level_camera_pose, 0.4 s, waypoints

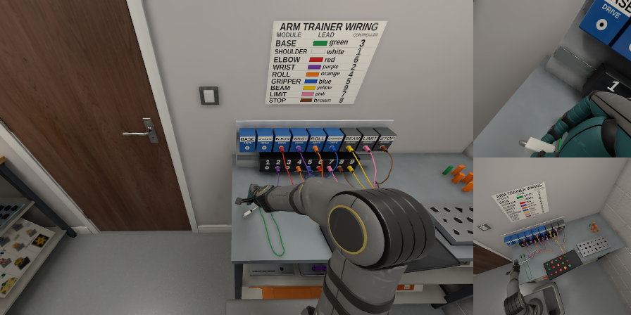R 49 602 466, -24 97 10, 11 -8 99, 3, tips 14 28 105, 13 49 105, 6 37 55. Base. Camera 666, 0 63 77, 100 0 0
R512651367476597510511492599003t500500500i500500500m500500500 B500500500

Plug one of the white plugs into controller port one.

R513647378483595525549487586000t500506498i501493498
